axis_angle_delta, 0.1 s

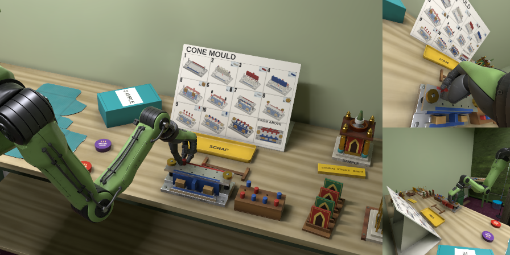R 549 -220 83, 0 -13 -99, 100 -3 0, 7, tips 16 36 125, 24 56 126, 6 59 125, -10 41 60. Base. Camera -489 -1147 1180, 62 54 -57, 66 -75 1

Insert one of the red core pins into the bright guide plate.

position: 0.0 0.0 0.0; gripper: 0.3; thumb: 0.0 0.1 0.0; index: 0.0 -0.1 0.0; middle: 0.0 -0.2 -0.1; ring: 0.0 0.0 0.0
base: 0.0 0.0 0.0
